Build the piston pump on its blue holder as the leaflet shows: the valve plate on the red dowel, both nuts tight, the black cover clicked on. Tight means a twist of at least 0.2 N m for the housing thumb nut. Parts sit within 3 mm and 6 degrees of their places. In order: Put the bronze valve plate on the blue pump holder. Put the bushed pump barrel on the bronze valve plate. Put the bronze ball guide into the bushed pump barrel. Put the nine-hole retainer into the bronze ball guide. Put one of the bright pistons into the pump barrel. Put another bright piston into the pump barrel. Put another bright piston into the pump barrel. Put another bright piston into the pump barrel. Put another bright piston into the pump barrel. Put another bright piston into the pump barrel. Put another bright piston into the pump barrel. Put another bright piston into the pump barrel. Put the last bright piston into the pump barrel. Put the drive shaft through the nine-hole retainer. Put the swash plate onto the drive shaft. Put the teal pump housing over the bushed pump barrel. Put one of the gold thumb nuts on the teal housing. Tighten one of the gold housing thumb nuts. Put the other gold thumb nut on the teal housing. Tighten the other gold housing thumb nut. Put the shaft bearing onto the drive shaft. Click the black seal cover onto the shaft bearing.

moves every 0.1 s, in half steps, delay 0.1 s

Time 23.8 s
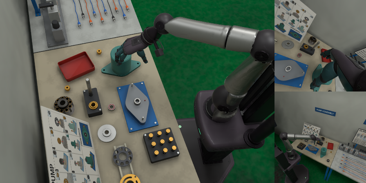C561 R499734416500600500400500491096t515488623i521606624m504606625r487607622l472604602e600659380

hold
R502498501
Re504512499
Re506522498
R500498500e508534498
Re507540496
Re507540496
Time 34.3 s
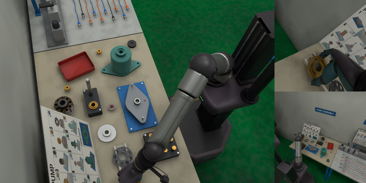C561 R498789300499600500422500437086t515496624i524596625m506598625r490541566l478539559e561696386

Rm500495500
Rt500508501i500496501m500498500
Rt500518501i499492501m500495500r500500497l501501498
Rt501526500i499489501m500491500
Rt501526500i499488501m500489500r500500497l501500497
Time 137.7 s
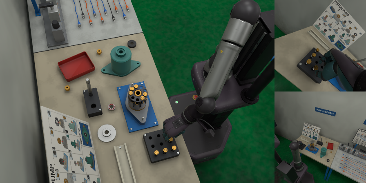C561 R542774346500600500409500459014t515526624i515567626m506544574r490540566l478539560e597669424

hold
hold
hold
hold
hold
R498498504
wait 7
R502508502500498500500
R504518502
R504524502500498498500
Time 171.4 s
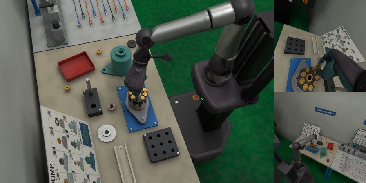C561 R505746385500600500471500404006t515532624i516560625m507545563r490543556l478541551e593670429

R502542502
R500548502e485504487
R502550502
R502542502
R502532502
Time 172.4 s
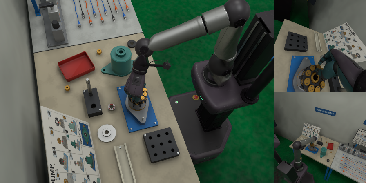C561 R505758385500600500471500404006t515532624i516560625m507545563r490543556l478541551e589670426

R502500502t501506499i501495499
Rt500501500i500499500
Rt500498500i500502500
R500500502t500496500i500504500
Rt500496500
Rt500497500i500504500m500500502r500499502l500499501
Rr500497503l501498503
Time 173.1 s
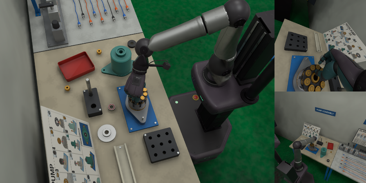C561 R505759385500600500471500404012t515528624i516565626m507545563r490543556l478541551e589670426

Rt500499500
R502490502t500499500m500500502r500500502
R500476502r500500501l500500501
R488460505m500500502r500501503l500500503
R469452513m499498505r500500504
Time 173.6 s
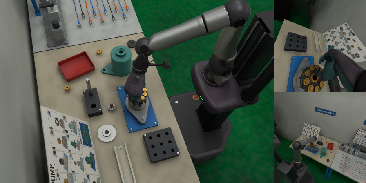C561 R505757385500600500470500404014t515527624i516566625m507545566r490540560l479539554e589670426

R458456518l500500504
R459466516m499500503r500500502l500500502
R471478511i499500500m500500502r500500502l500500502
Rm500500502r500500502
Rm500500502
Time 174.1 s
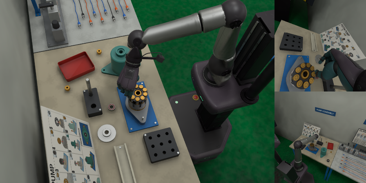C561 R498750388500600500471500404014t515527624i515567626m506543571r490541564l478539559e586671426

Rm500500502
Rm500500502
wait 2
Rt500496501i500506501m500500505
Rt500484502i500519502m499505523
Rt500471501i505530501m498529544
Rt500468498i506527498m497552543
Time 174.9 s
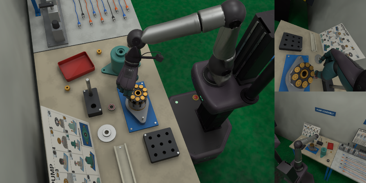C561 R497749388500600500471500404023t515521626i515575627m506543582r490541565l478539559e585671426

Rt500477496i506519496m501556525
Rt500488497i505509497m502533506
Rm502516500
hold
hold
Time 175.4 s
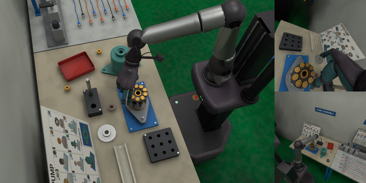C561 R497749388500600500471500404096t515488623i523601626m506603625r490541565l478539559e585671426

R494490505500502500500t500508502i500499500m501495500
R481480510500504500500t500512502i500491500m501488500
R454474519500508500500t500515501m500489500
R426472527500512500500t500511500m500489500
R401474536500518500500t500509500i501494499m500488500
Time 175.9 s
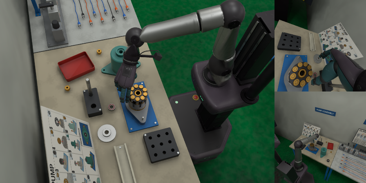C561 R494747389500600500469500405080t515499625i523592627m507596625r490541565l478539559e584672425

R387478541500522500500t500511500i500491500m500488500
R381484541500524500500t500511500i500490500m500488500
R381490541500526502500t500509500i500490500m500488500
R383496541498524502500t500509500i500490500m500488500
R387502541498522502500t500509500i500488500m500494500
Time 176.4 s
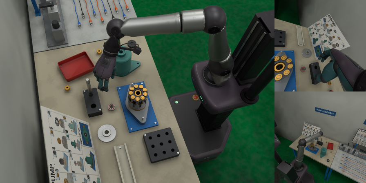C561 R472743396501600501455501411049t515515625i524580626m506578626r490541565l478539559e568677423

R401508536498518502500t500504500i500493500m500495500
R420512530500514502500t500504500i500495500
R446514519500510502500t500503499i500497499m500497499l501500500
R467514513t500509498i500495499m500495499r500500498l501500499
R485512507t500501500i500500499m500499500r500500501l501500500
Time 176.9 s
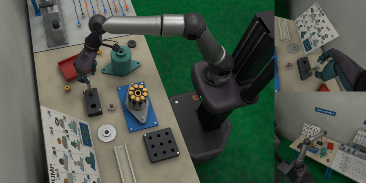C561 R452745403500600500444500417030t515524625i524568626m506569625r490541565l478539559e553686424

Ri500501500m500501500l500500501
hold
Rt500499500m500501500
hold
R502498500
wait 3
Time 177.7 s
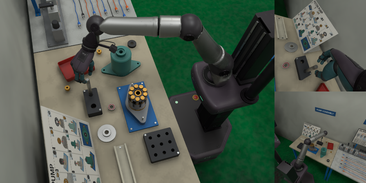C561 R450746404500600500443500418028t515525624i524568625m506568625r490541566l479539560e551688424

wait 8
R504512500
R506526497500498500500
R506540497
R504548500e491508493
R502546502e491508493
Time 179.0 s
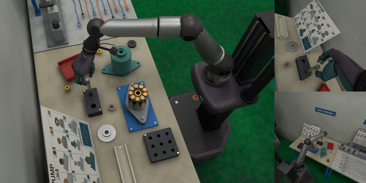C561 R450751403500600500444500417028t515525624i524568625m506568625r490541566l479539560e551688424

R502538502
R502522502
R502510502
hold
Rt500505500i500496500m500495500
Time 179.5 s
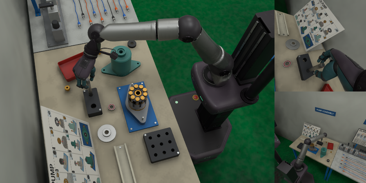C561 R451757403500600500444500417028t515525624i524568625m506568625r490541566l479539560e550689423

hold
Rt500505500i500496500m500495500
Rt500504500i500496500m500495500
Rt500504500i500496500m500495500
Rt500504500i500496500m500495500
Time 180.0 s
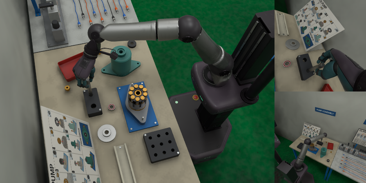C561 R450757403500600500444500417015t515532624i524562625m506561625r490541566l479539560e550689423

Rt500500499i500495500m500499500
Rt500499500i500495500
Ri500495500m500501500
Rt501508498i500499499m500496498r500500499l500500499
Rt501514496i499498498m500494497r500500497l500500497
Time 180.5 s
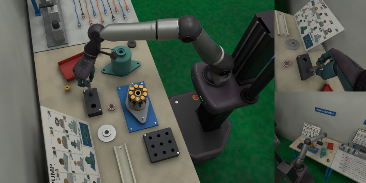C561 R450757403500600500444500417013t515531625i524557626m506560626r490541566l479539560e550689423

Rt501510498i499499499m500496499l501500497
Rt501509498i499497499m499495499r500500497
Rt501510497i499495499m499494498r500500497l501501498
Rt501511496i499494498m499493497l500500498
Rt501513496i499494498m500492497r500500497l500500498
